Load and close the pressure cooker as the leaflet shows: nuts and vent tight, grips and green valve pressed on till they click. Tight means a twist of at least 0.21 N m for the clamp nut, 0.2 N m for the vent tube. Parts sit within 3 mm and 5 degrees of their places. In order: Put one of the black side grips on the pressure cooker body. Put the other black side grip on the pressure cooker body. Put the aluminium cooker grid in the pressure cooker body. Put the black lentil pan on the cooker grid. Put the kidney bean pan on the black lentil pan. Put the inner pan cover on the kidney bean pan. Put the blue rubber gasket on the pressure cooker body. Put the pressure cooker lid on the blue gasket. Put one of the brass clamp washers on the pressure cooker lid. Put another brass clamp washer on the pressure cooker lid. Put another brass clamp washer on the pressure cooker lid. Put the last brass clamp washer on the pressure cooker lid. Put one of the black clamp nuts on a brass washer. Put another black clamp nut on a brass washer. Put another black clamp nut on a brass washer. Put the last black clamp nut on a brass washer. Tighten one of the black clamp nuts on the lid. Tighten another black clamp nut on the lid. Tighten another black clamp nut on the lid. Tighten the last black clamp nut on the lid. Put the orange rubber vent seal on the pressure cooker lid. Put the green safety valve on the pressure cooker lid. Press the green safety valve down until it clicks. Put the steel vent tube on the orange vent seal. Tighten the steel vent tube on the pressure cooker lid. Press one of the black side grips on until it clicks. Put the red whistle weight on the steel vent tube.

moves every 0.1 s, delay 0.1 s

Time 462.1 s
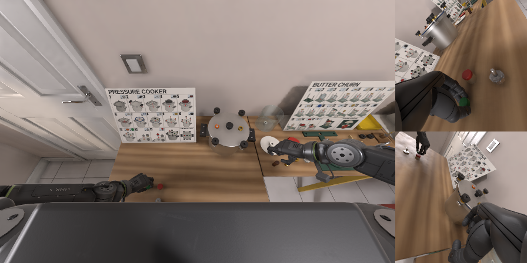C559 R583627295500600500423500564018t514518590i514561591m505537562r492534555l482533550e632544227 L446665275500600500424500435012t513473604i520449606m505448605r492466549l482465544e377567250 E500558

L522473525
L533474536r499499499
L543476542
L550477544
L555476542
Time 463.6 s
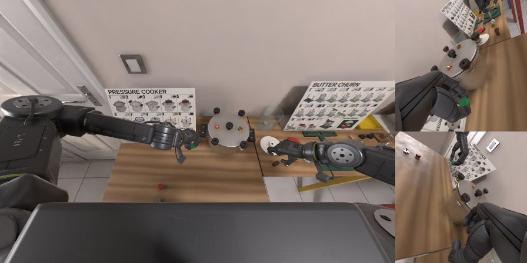C559 R582627294500600500423500564018t514518590i514561591m505537562r492534555l482533550e632544226 L501629310500600500424500435012t513473604i520449606m505448605r491465547l482465542e409565299 E500558

L563472526e560485528
L564479526e562489523
L566485527e563493518
L566492527e566497513
L567498528
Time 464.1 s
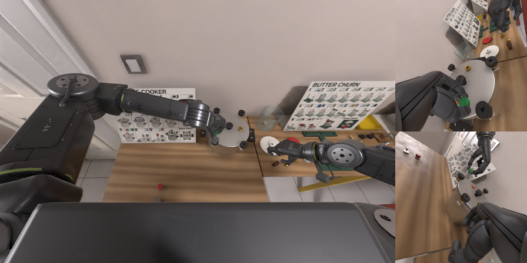C559 R582628294500600500423500564018t514518590i514561591m505537562r492534555l482533550e632544226 L526618321499600500424499436012t513473604i520449606m505448605r491465547l482465542e433560310 E500558

L563505527
L556512525
L544518520e545524493
L530522514e533530491
L517520508e519530491
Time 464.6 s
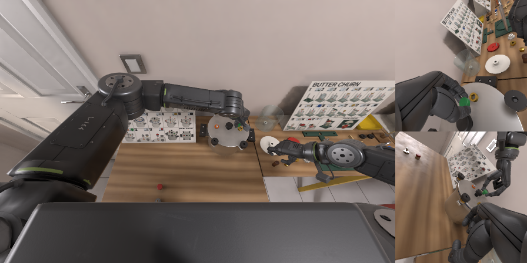C559 R582627294500600500423500564018t514518590i514561591m505537562r492534555l482533550e631544226 L550620331499600499424499436012t513473604i520449606m505448605r491465547l482465542e458562311 E500558

L507514504
hold
hold
hold
hold
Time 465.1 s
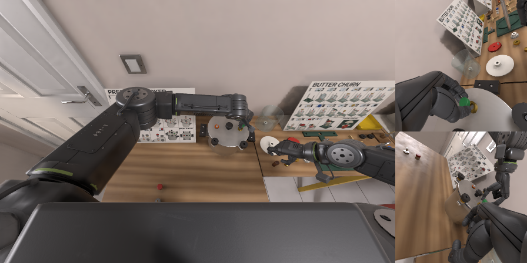C559 R582627294500600500423500564018t514518590i514561591m505537562r492534555l482533550e631544226 L555625333500600500424500435012t513473604i520449606m505448605r491465547l482465542e463569309 E500558

hold
Lt501485495i499511496r500499500
L498500499
hold
L498499499
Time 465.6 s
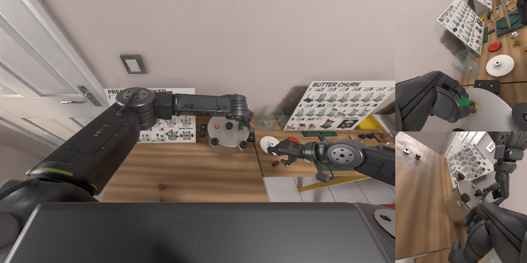C559 R582627294500600500423500564018t514518590i514561591m505537562r492534555l482533550e631544226 L555626334500600500424500435012t512473604i521449606m505448605r491464547l482465542e463570309 E500558

L498499499
hold
hold
L499502499500501500500t503485495
L499505499e501509497
L499507499e501513496
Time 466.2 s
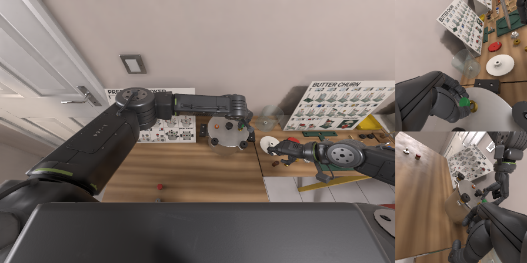C559 R582627294500600500423500564018t514518590i514561591m505537562r492534555l482533550e631544226 L555626334500600500423500436012t512473604i521450606m505448605r491464547l482465542e462570309 E500558

L499507499e501515495
L499507499e501514495
L499506499t503489497i498507497m500505498e501513495
Lt501496499i499503499m500502499
L499502499t499500500i500499500m500499500
